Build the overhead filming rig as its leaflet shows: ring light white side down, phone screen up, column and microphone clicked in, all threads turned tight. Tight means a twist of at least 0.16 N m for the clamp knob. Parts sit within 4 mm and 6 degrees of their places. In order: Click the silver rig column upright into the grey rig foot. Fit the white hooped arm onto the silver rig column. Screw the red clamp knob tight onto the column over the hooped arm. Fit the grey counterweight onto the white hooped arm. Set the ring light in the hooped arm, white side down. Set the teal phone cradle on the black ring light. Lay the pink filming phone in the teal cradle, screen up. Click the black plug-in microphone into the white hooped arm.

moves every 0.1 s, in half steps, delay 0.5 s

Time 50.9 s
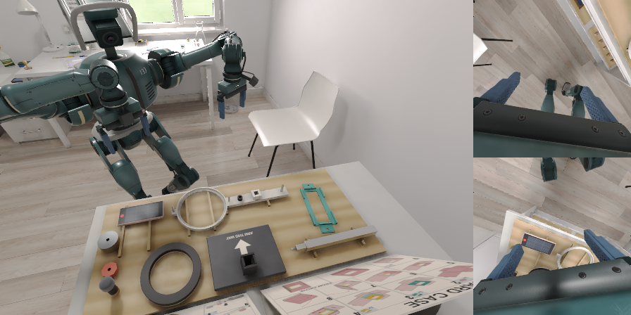C542 R418607385500600500564501577110e350565356 L497611441500600499436500423110e493569516

hold
R500496500 L500496500
R500484500e500484500 L500484500e500484500
R500470500e500468500 L500470500e500468500
R500458500e500458500 L500458500e500458500
R500450500e500456502 L500450500e500456498
R500448500e500456502 L500448500e500456498
R500456500e500458500 L500456500e500458500
R500458500e500458500 L500458500e500458500
R500460500e500460500 L500460500e500458500
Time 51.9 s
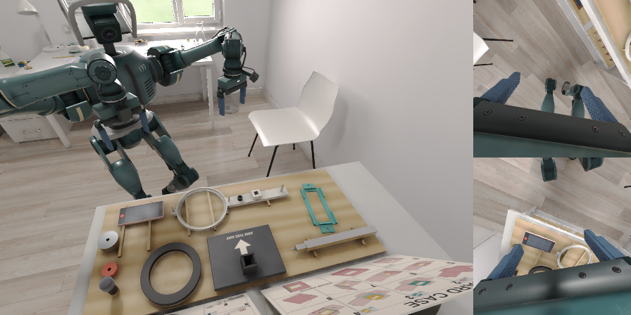C542 R418601385500600500564501577110e350559356 L497605441500600499436500423110e493563516

R500460500e500460500 L500462500e500460500
R500462500e500460500 L500462500e500460500
R500462500e500460500 L500462500e500462500
R500462500e500462500 L500462500e500462500
R500466500e500464498 L500466500e500464500
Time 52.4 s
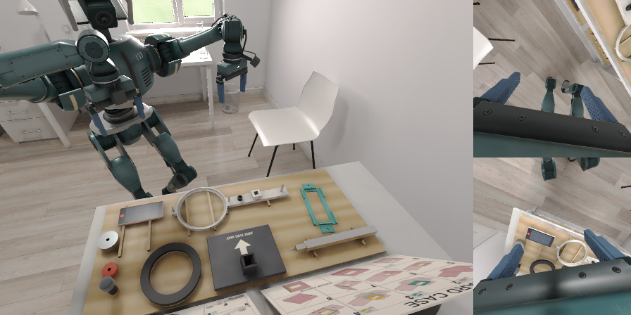C542 R418587385500600500564501577110e350547356 L497592441500600499436500423110e492551516

R500476500e500466498 L500476500e502466502
R500490500 L500490500
hold
hold
hold
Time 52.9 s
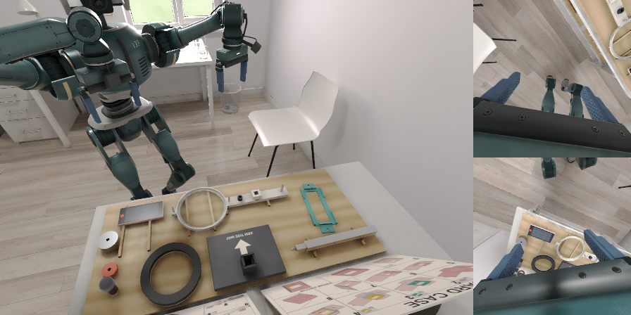C542 R418578385500600500564501577110e350537356 L497582441500600499436500423110e492541516

hold
hold
B502502497
B507506492
B512511487
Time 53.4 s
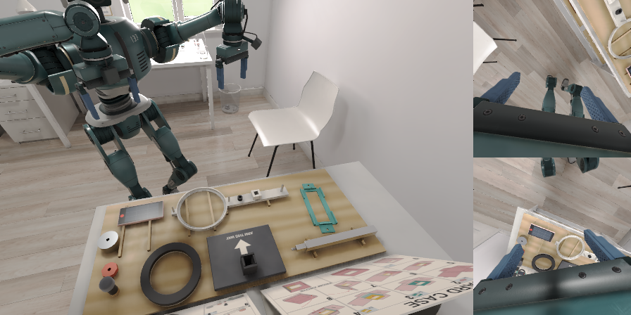C542 R418577385500600500564501577110e350535356 L497581441500600499436500423110e493538516

B517515481
B522518476
B526522471
B530525467
B534528463
B537530459
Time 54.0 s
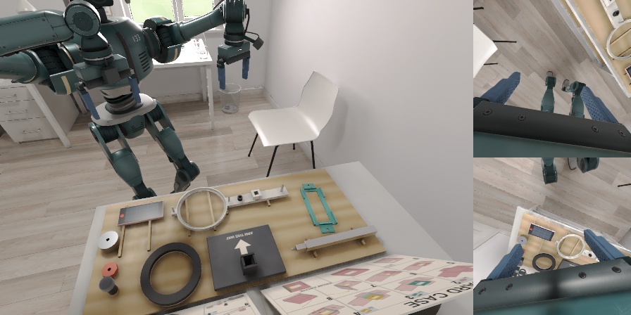C542 R420576384500600500566501575110e351534357 L501581438501600499434500425110e500538511

B539532456
B541534454
B543535453
B544536452
B544536451
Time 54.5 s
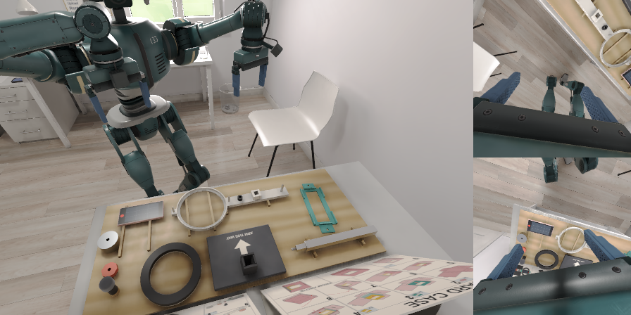C542 R428576379500600500575501567110e358534360 L515581422500600499425500434110e525538494

B544536452
B543535453
B541533454
B539532456
B537530459
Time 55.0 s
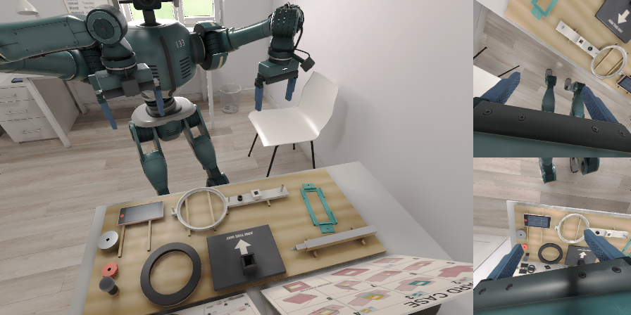C542 R440576369500600500585501552110e367534363 L533581396500600499414500448110e556538465

B533528463
B530525467
B526522471
B521518476
B516514482
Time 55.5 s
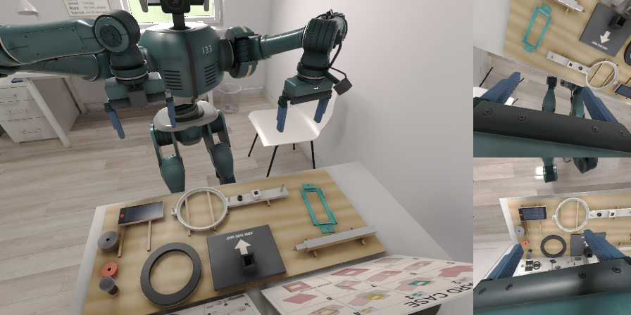C542 R448576357500600500593501537110e375534364 L545581368500600499407500464110e579538432

B512510487
B507506492
hold
hold
L498526490493480495460
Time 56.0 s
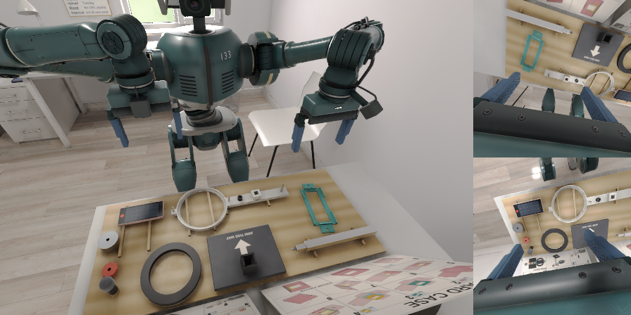C542 R453577349499600500596501526110e381534364 L551581349500600499403500474110e590538411

L500556476488458492460
L502576467486444488460
L504582463483436485460
L502586463483432483460e478512467
L502586465485434482465e468512459
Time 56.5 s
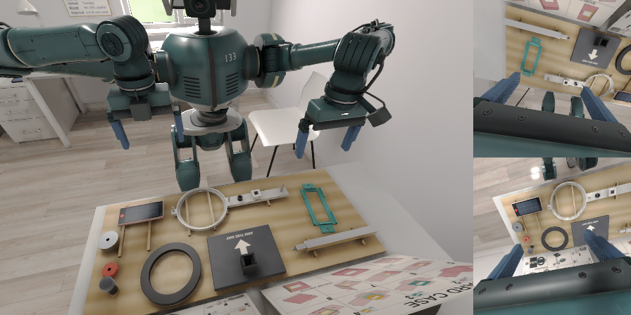C542 R454576348499600500597501524110e382534364 L551583345501600497404500471105e592539408

L504584467487434482500e461518452
L505584469487434482500
L503584469488434480500
L503584471490434479500
L503584473492434479500
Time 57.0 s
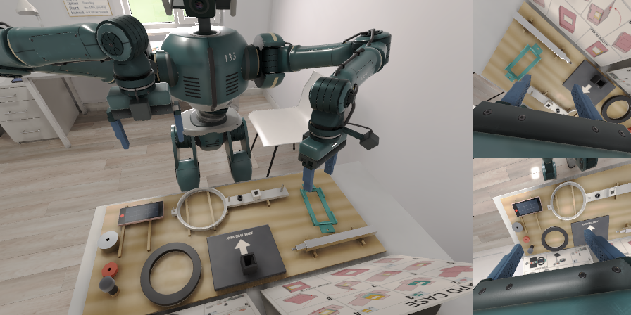C542 R454576348499600500597501524110e382534364 L552603336517598489432504427065e587543400

L504580475494436479500
L501564480495448483500e432550459
L500546486496464487500
L501522492497480492500
L500508498
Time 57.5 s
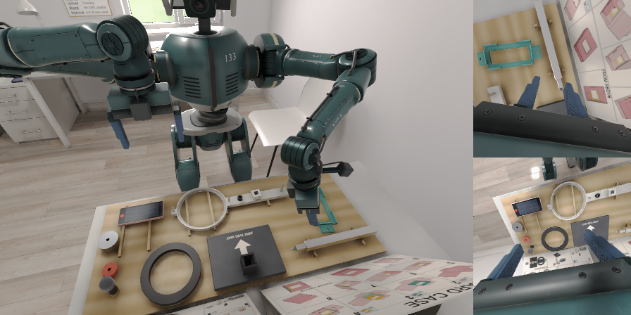C542 R454576348499600500597501524110e382534364 L553626328539592498488503401043e572554385

L500500500
hold
hold
hold
hold
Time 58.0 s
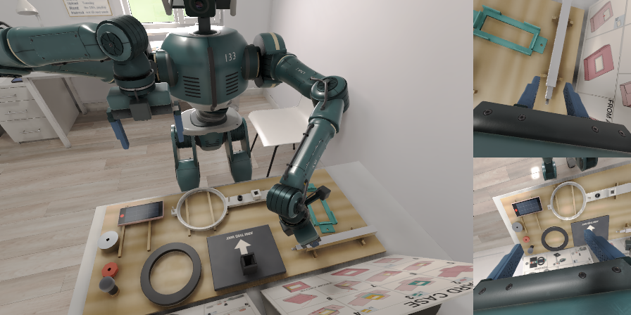C542 R454576348499600500597501524110e382534364 L553639324549587512525499403043e560563378

L500498498
hold
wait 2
L523516506
L546530510
L564542515
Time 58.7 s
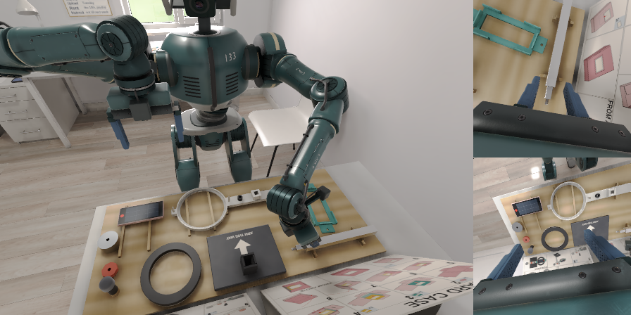C542 R454576348499600500597501524110e382534364 L553639323548587511524499403043e561563378

L568546515
L557546514e524518510
L540542509
L521538504
L509532503
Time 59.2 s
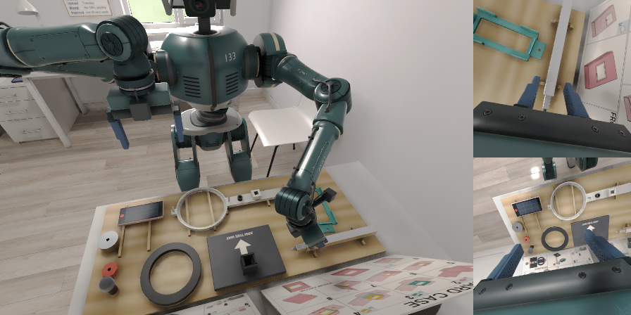C542 R454576348499600500597501524110e382534364 L561644325548587511524499403043e566566380

L500518500
hold
hold
hold
R500500500500500500460 L500500500500500500460
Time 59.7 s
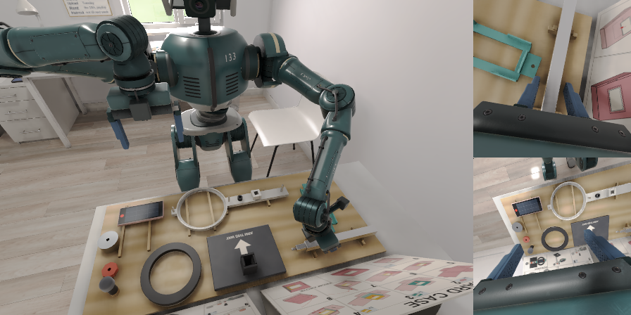C542 R454576348499600500597501524110e382534364 L571655328548587511524499403043e569571382

R500500500500500500460 L500500500500500500460
R500500500500500500460 L500500500500500500463
R500500500500500500460
hold
hold
hold
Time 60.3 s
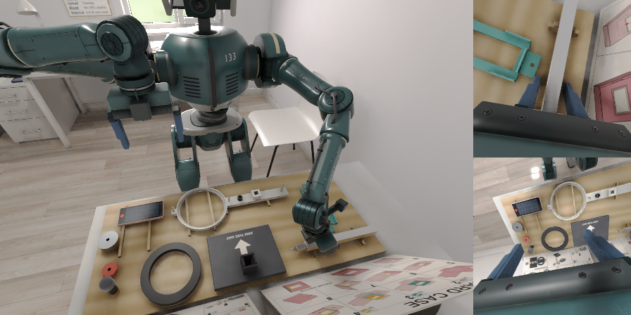C542 R454576348499600500597501524096e382534364 L571656328548587511524499403028e569572382

hold
R509512505500508500500 L500482500
R526532510500524500500 L498450498500500502500
R544552517500536500500 L479428494496500513500
R554564521500546500500 L449424487493500532500e527454516
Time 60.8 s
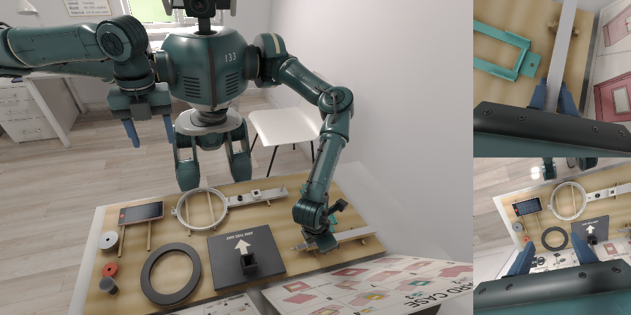C542 R454576348499600500597501524056e382534364 L571656328548587511524499403021e569572382

R559568522500550500500 L425428478489500544500e525460516
R561570522500550500500 L414430474488502551500e523472516
R559570522500550500500 L412434475487502553500e523484516
R559570522500552498500 L410434473487500555500e518494513
R561568522500552498500 L410432473487500555500e514496510
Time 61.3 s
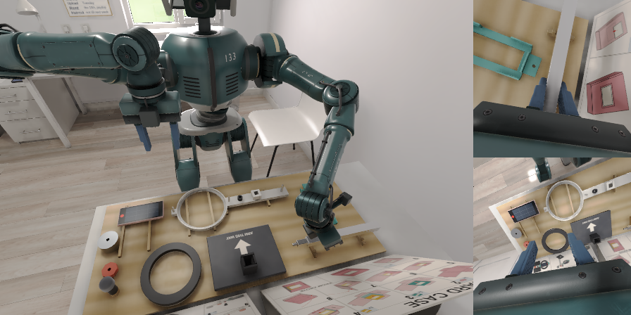C542 R462586351499600500600501500056e388535360 L565643326538592509524499403021e573564385

R561570522500552498500 L410430473487500555500
R561570522500552500500e576510483 L414430474487500553500
R559570522500552500500e579512486 L417434476487500553500
R561568522500552498500e577520489 L421438475487500555500
R561568522500550498500e578526493 L427442476487500555500
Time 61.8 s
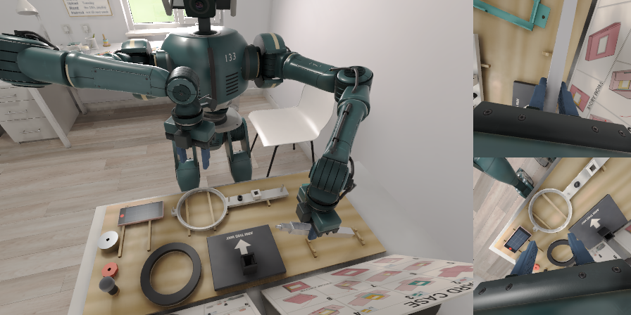C542 R478606357499600500589501454056e405536353 L541625319489599497523499403021e579559389

R559568522500550500500 L433448477487500553500
R557566523500550500500 L438450480487500553500
R550558520500544498500 L448458483488500549500
R539546514500534498500 L461468484490500538500
R524526508500520500500 L476480490494500525500
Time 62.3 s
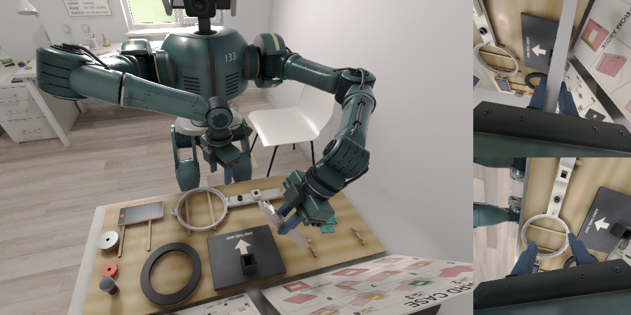C542 R493623362499600500561501420056e427541350 L521608313447583486524499403021e581565390

R511510504500508500500
L498498500
hold
R498500500
hold
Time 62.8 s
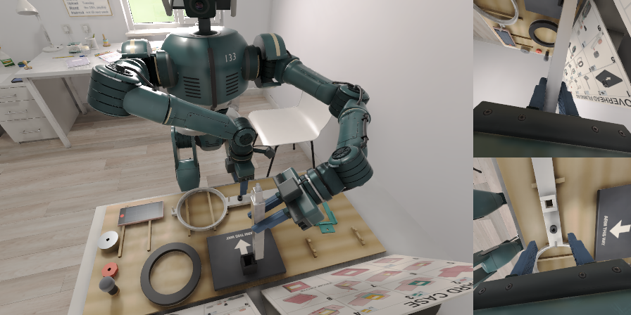C542 R506638367499600500526500403056e443549351 L508597308417552479524499403021e580575390

hold
L498500502
hold
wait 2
R500526498 L500518500
R499554496 L498534500
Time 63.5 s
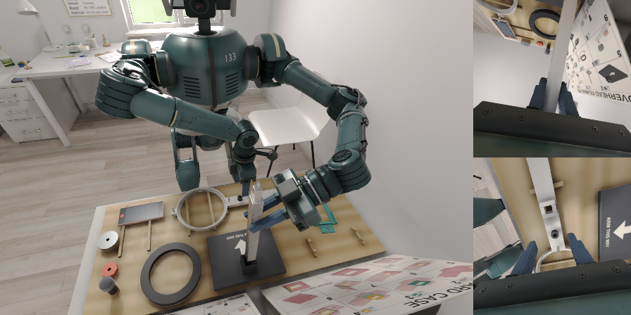C542 R507639368499600500524500403056e443549351 L507597308416550479524499403021e580575390

R499564496498502500500 L498538500
R500558498 L500530502500500502500
R500546500 L500524502
R500534500 L500520500
R500520500
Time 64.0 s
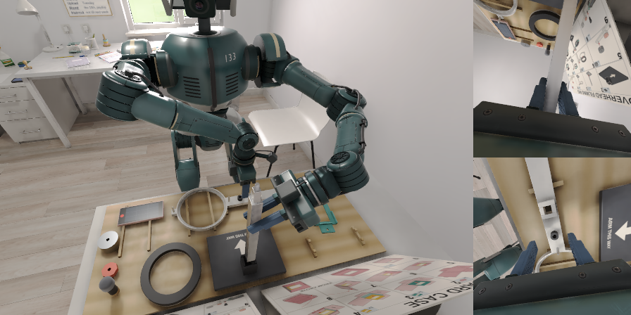C542 R507644367499600500524500403056e444552350 L507601308416550479524499403021e580577390

hold
L500496500500500500500
L500498500
hold
hold
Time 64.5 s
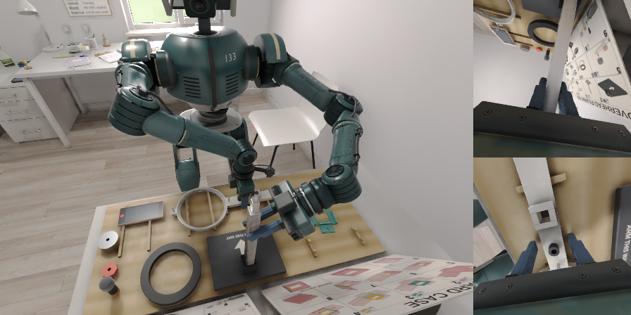C542 R507656367499600499524500403056e447559350 L507607308416550479524500403021e579581390

hold
R500498498
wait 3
L500518500e500502502
L500538500
L500544502
